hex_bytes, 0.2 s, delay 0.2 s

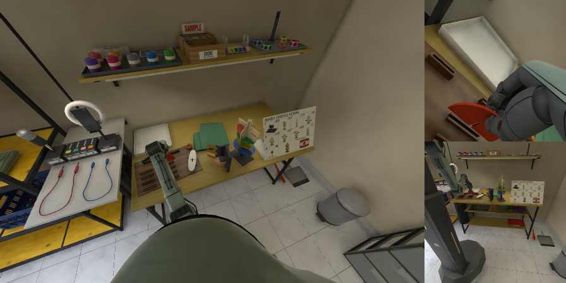R -312 756 558, 16 98 12, -44 -4 90, 0, tips 20 47 148, 31 64 149, 9 64 149, -14 49 72. Base. Head -11 48. Camera 1663, 0 74 67, 100 0 0

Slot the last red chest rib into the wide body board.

8038017F7800800800FFF8008008008008008007FE7EF7FE8008077EB800800800800800
